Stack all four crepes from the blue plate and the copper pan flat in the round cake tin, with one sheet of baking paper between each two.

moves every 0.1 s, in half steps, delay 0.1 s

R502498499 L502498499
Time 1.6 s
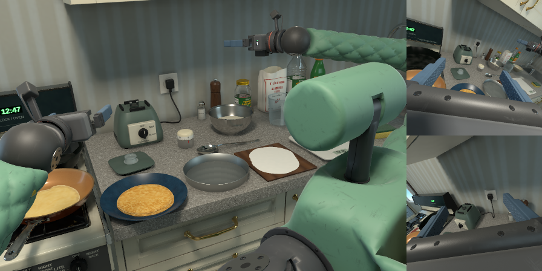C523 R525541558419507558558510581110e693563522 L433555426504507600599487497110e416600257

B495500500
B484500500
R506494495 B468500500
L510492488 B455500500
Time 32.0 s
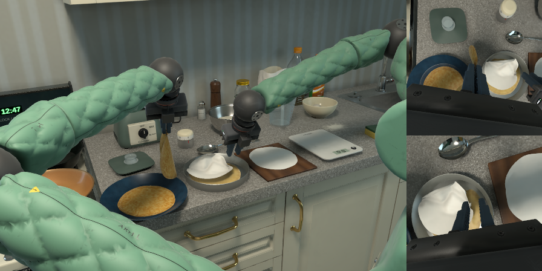C523 R521620506483587546594500534020e648536512 L469593489489587549598500522003e424552347

R563498502499538498500 L524504504
R568504502497538499503e521506501 L549514509e511496537
R571506503498538501500e523510502 L571524514e517494548
R574506502500540500500e527510500 L581534516e518498556
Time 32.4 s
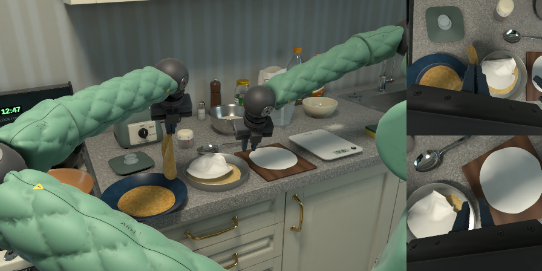C523 R533618506495588548599500511020e654535510 L474594490489587549598500522003e425551350

R574506502499540498500e526508498 L583546515e518506560
R572506501499538498500e527510500 L573552513e516510559
R571506499500538500500e530512501 L569558513e514514560
R571506499500538500500e531514500 L571560512e517518563
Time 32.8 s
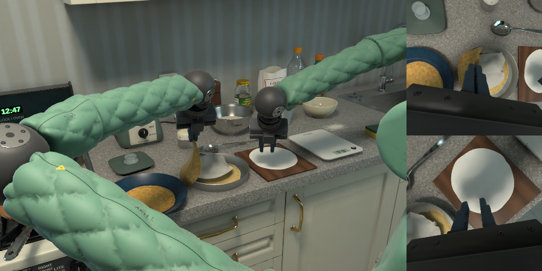C523 R549620508507588546599501483023e663537509 L490603494488587549598501522003e429550360

R573504500500540500500e535516499 L571562512e518518565
R573506500499540498500e536518500 L571562512e521520566
R568506498497538499500 L571562512e522520567
R562504499499534498500 L568562511e523524566
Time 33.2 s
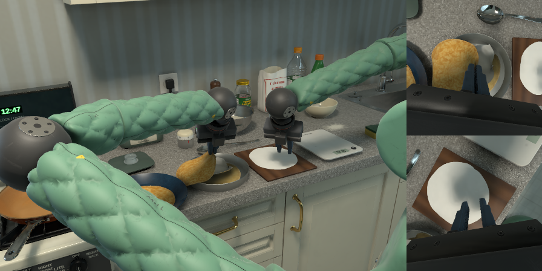C523 R563622508519588542590501457023e672540509 L504616497489587549598501522003e433552371

R546502498500526500500 L559554511e523522560
R531502496500516500500 L550548507
R515498495500508500500 L533538504
L518528500
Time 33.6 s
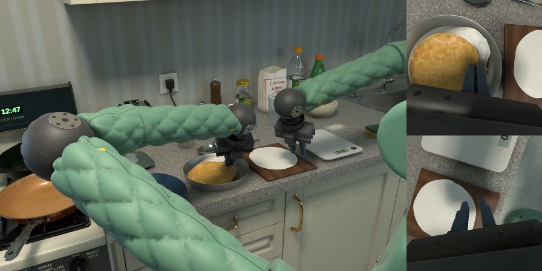C523 R573624508527589537580501441023e679543508 L516628500489587549598501522003e438555382

L506512499
R499496498 L503502496
hold
hold
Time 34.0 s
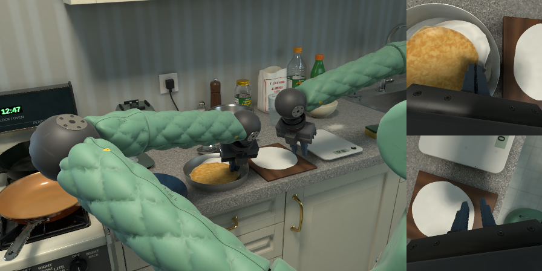C523 R574624508528589537580500440023e679543508 L519632500489587549598500522003e439557385

hold
hold
R498496496
R497496495 L498496496
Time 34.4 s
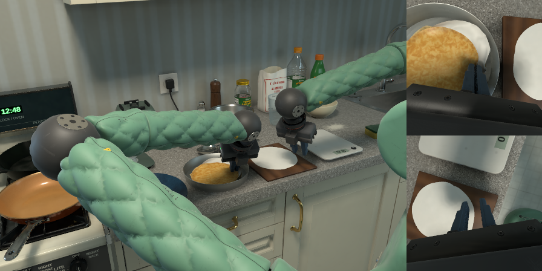C523 R574624508527589537580500440023e680543508 L519632500489587549598500522003e439557385

hold
R498496496
hold
hold
L491472495
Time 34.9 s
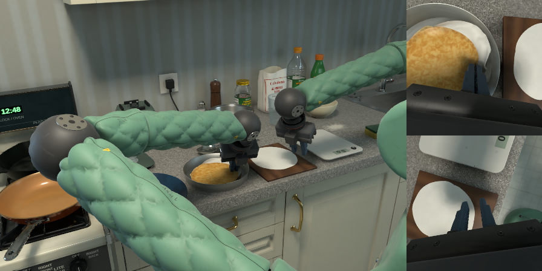C523 R574623508527589537580500440023e679542508 L519632500489587549598500522003e439557385

L481444494
L471414490e493474468
L468402489e495468462
L463394489e494470461
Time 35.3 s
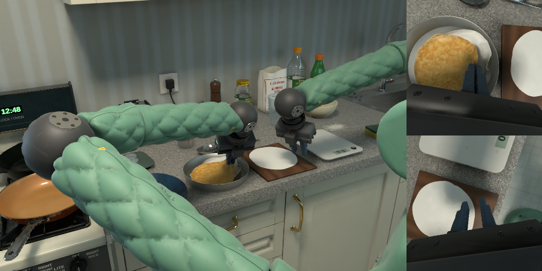C523 R574623508527589537580500440023e679542508 L516623499489587549598500522003e438553381

L459394489e492474461
L449402487e489482459
L437410484e484488454
L423426480e478500451
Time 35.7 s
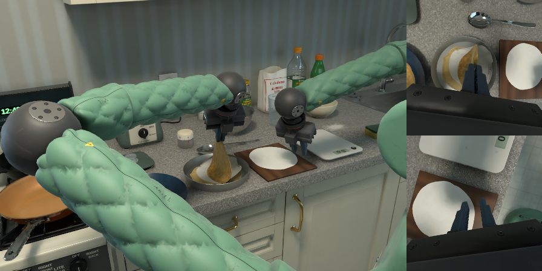C523 R574623508527589537580500440023e679542508 L507602497489587549598500522003e436546371

L413436476e473508449
L404448476e470514448
L401458475e471518450
L404484476e471528454
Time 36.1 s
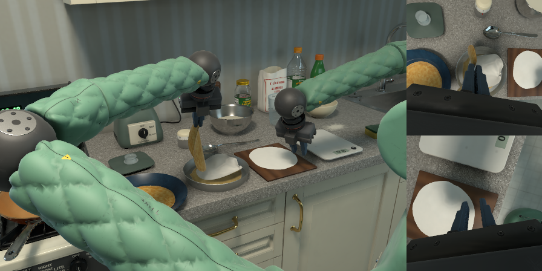C523 R574623508527589537580500440023e679542508 L490589493489587549598500522003e431546358

L411510477e470538461
L429526481e473538473
L454526487e482528486
L477518494
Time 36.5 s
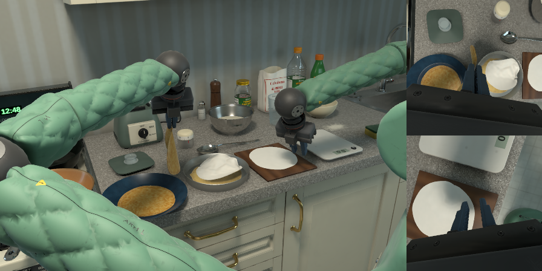C523 R574623508527589537580500440023e679543508 L472590489489587549598500522003e425551348

hold
L501498497
hold
hold
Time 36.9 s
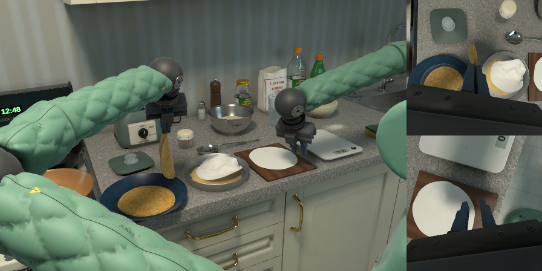C523 R574623508527589537580500440023e679543508 L469592489489587549598500522003e424553347

hold
hold
hold
hold
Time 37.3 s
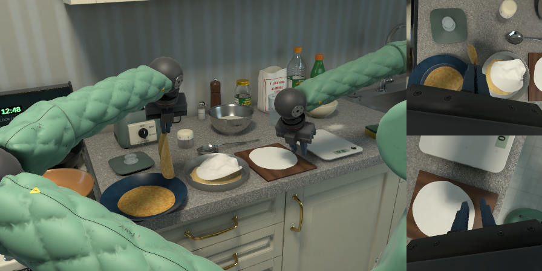C523 R574623508527589537580500440023e679543508 L469592489489587549598500522003e424553347

hold
hold
hold
hold
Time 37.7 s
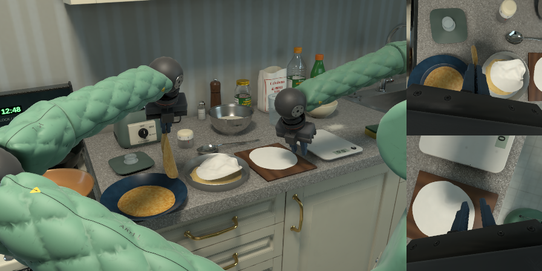C523 R574623508527589537580500440023e679543508 L469592489489587549598500522003e424553347

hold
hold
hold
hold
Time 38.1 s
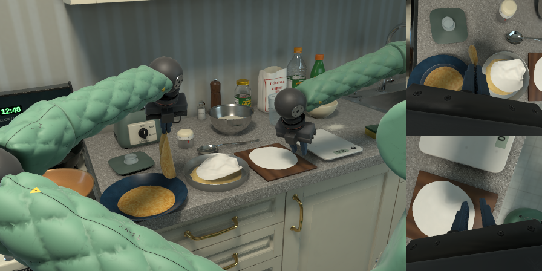C523 R574623508527589537580500440023e679543508 L469592489489587549598500522003e424553347

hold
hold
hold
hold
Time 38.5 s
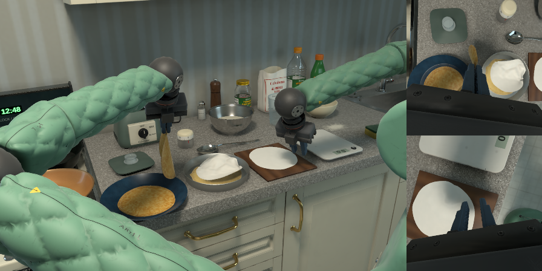C523 R574623508527589537580500440023e679543508 L469592489489587549598500522003e424553347

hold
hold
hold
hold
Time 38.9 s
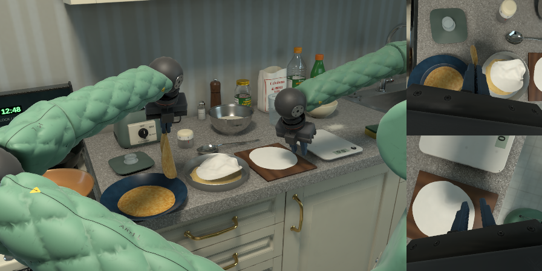C523 R574623508527589537580500440023e679543508 L469592489489587549598500522003e424553347

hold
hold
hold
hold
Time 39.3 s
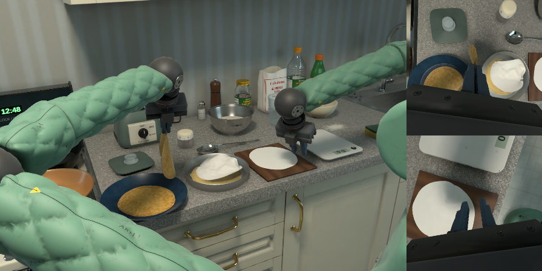C523 R574623508527589537580500440023e679543508 L469592489489587549598500522003e424553347

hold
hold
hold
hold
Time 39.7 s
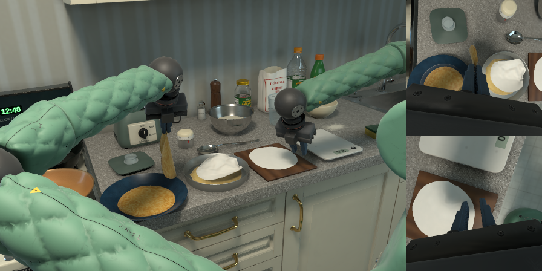C523 R574623508527589537580500440023e679543508 L469592489489587549598500522003e424553347

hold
R496494497
R472486498497502508500
R444478499495504518500
R415470499493506526500
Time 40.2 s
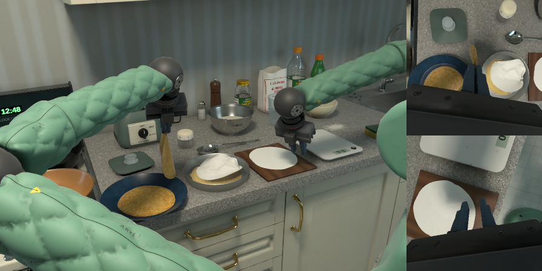C523 R572623508526589536580501439023e678542508 L469592489489587549598500522003e424553347

R397468499491506531503e449494514
R387474502490506534500e443500519
R381484502490506534500e437504522
R383496502492506533500e431504523
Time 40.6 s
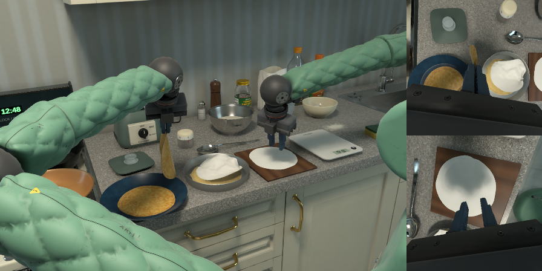C523 R552617508509595530575513436026e670540509 L469592489489587549598500522003e424553347

R382502500491506531500e429508523
R380506501491506531500e425510523
R381508502491506531503e426516523 L500498496
R383508502491506531500e426518523
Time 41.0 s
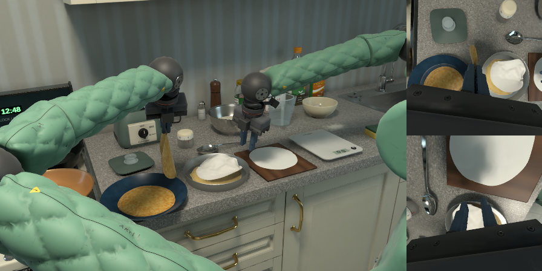C523 R528618509489597523568524431026e657540513 L469592489489587549598500522003e424553347

R392506502493506530500e433520522
R416504501494504525500e443518516
R444502499497502517500e460516513
R472498498
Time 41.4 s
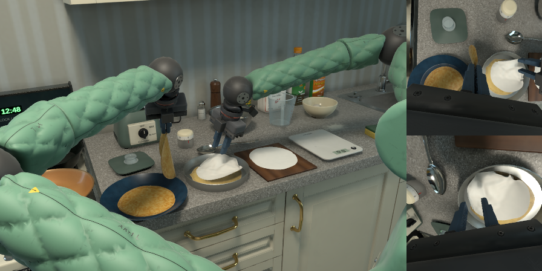C523 R506620510472594519560533427029e645542516 L469593489489587549598500522003e424552347

hold
R499498498
hold
hold
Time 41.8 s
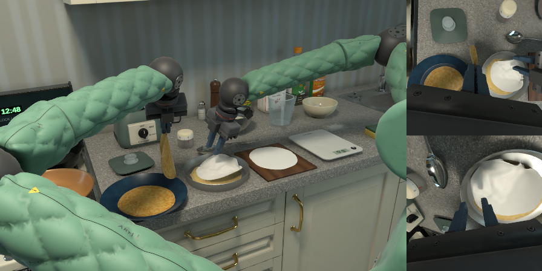C523 R503620510468593519558534426029e643543517 L469592489489587549598500522003e424552346

hold
hold
R504498498
hold
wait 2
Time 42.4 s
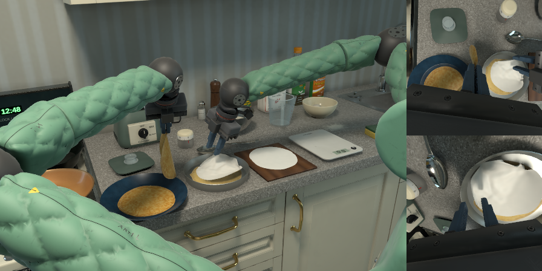C523 R503620510468593519558534426029e643543517 L469592489489587549598500522003e424552347

R494512501498500501496
R489528505
R487536506500500500500
R487532506
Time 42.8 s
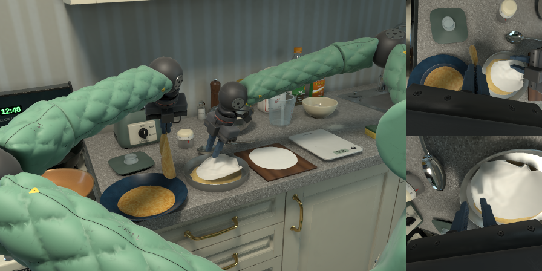C523 R502624511468593518558534426025e642544517 L469592489489587549598500522003e424552347

R488526503e472520511
R490522503e475522512
R496512500
hold
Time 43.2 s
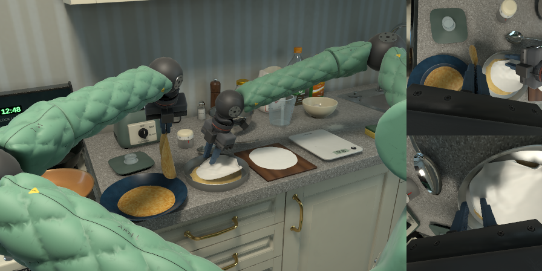C523 R499630513468593518558534426025e639547519 L469592489489587549598500522003e424552347

hold
R501496497500500500487
hold
hold
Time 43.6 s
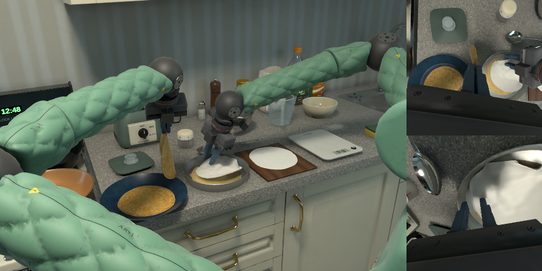C523 R499630513468593518558534426013e638547519 L469592489489587549598500522003e424552346

hold
R501496497500500500488
hold
hold
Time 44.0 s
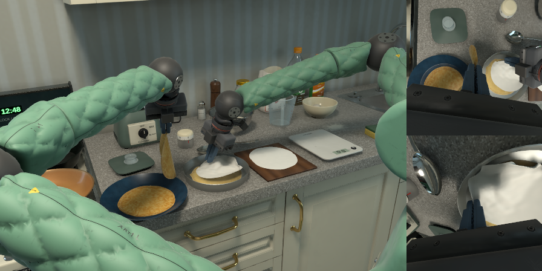C523 R499630513468593518558534426001e638547519 L469592489489587549598500522003e424552346

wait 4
R493496490
R482494482
R477494476
R477494476
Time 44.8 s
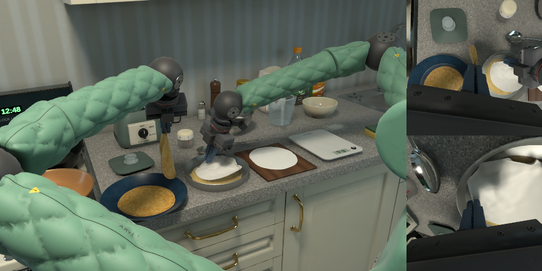C523 R498630511468593518558534426001e637546519 L469592489489587549598500522003e424552346

R480498477
R483498479e465506501
R489498486e473510504
R496498493
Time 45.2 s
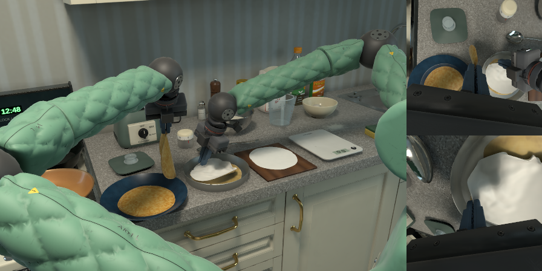C523 R493630507468593518558534426001e631544518 L469592489489587549598500522003e424552347

hold
hold
hold
R501498497500500500510
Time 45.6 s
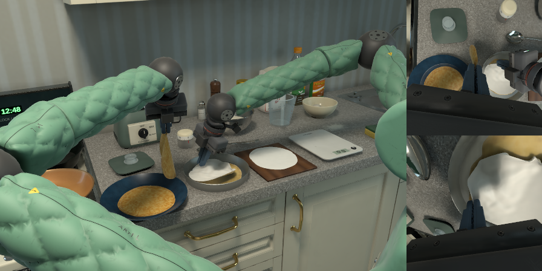C523 R493630506468593518558534426001e631544518 L469592489489587549598500522003e424552347

R499498498500500500508
hold
R501496497
hold
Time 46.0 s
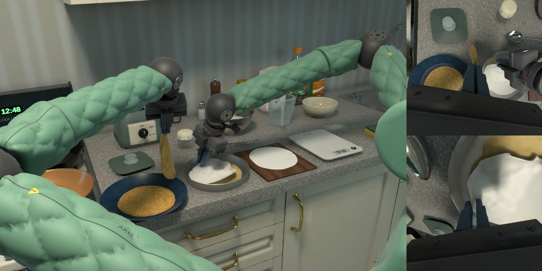C523 R493630506468593518558534426009e631544518 L469592489489587549598500522003e424552346

R503494496
R503490496
R506482495
R508474494
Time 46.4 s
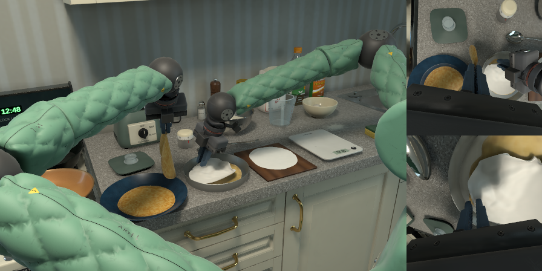C523 R493629506468593518558534426009e631544518 L469592489489587549598500522003e424552346

R510472493
R510474493
R511484486502502499500
R511494481504502498500e487500500
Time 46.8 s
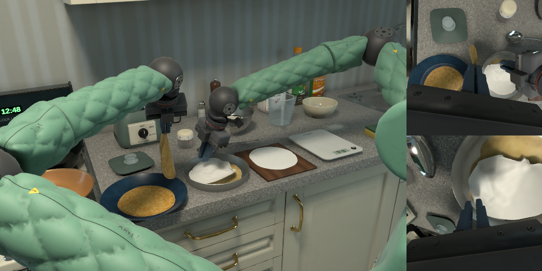C523 R495624505468593518558534426009e633542516 L469592489489587549598500522003e424552346

R507512483505502496500e476502501
R505526491505502493500e466506503
R500534496505502493500e463508502
R499530498505502496500e469510504
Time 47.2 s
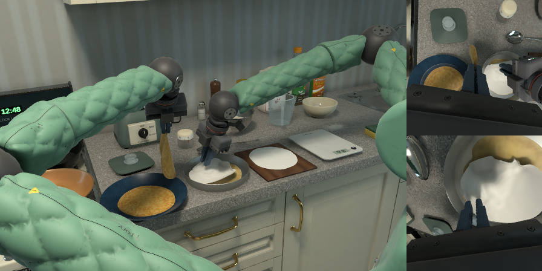C523 R496628503472594521558534426009e631541516 L469592489489587549598500522003e424552347

R500524500503502496500
R502514499503502496504
R500506500
R500500500499500498506
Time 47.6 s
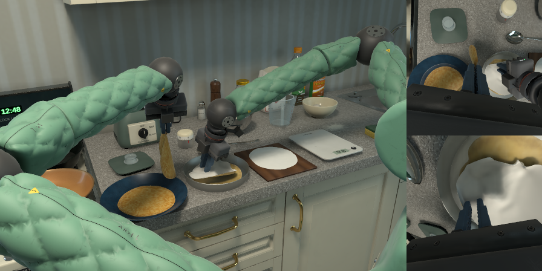C523 R496633503475594524558534426013e628541516 L469592489489587549598500522003e424552347

R497500504496500495500
R497502504490500494505
R495502504485500487500
R497504504479500484500
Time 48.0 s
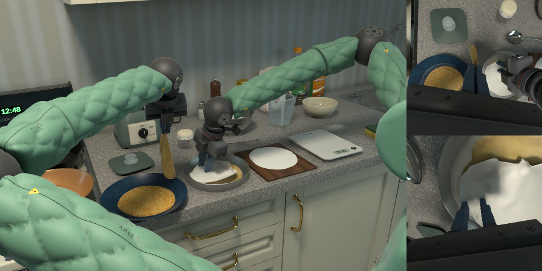C523 R495632504478596520559529425023e626541516 L469592489489587549598500522003e424553347

R497506504476500483500e468534516
R498504501476500483500
R500504500481500485500
R501504497485500487500
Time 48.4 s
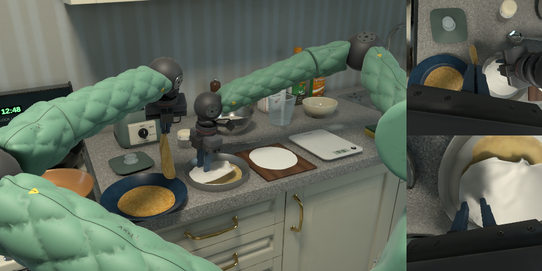C523 R495633504490599504562509422023e622545518 L469593489489587549598500522003e424553347

R501502497489500492497
R502498499494500496490
R501488497497500499490e487516506
R502476499498500501510
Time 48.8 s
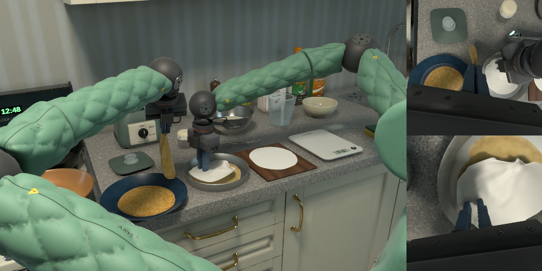C523 R495634504496600497562500421013e620547518 L469592489489587549598500522003e424552347

R502462499497500504500
R502452499496500506500
R501452497495500507500e509506505
R499458498495500507500e506512508
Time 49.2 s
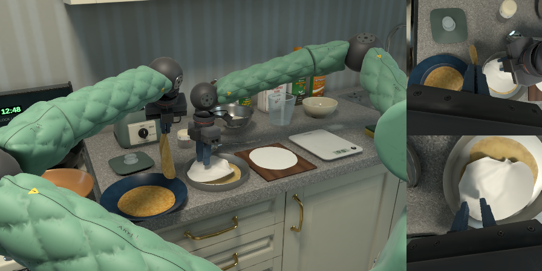C523 R495627504493600495562500421023e622546518 L469592489489587549598500522003e424552346

R500478500495500504500e499512507
R500490500e493510504
R501496497
hold
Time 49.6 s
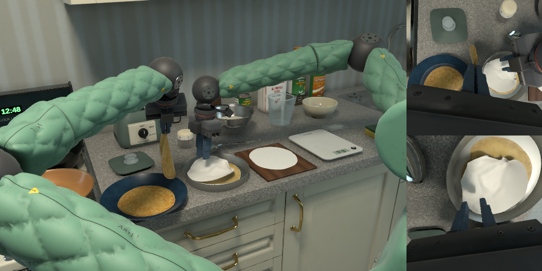C523 R495623505490599492562500421023e625546519 L469593489489587549598500522003e424552346

hold
hold
hold
hold
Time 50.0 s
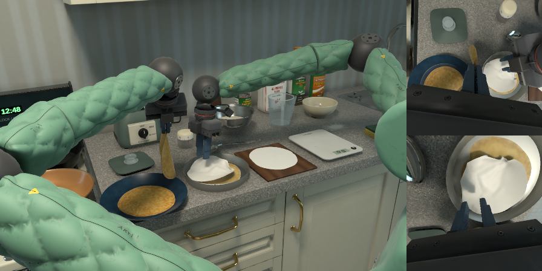C523 R495623505491599493562500421023e625546518 L469592489489587549598500522003e424553346

hold
hold
R528492498505498496500
R557486499509496491500
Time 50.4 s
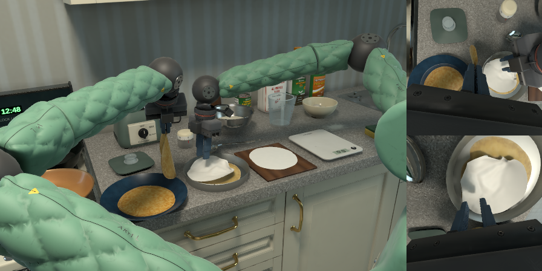C523 R495623505491599493562500422023e625546518 L469592489489587549598500522003e424553346

R585478501514494489500e545486496
R604478503515490486500e556488495 L506496499
R614482505516490483500e561488493 L526504503
R615486504517490480500e559488489 L549514509
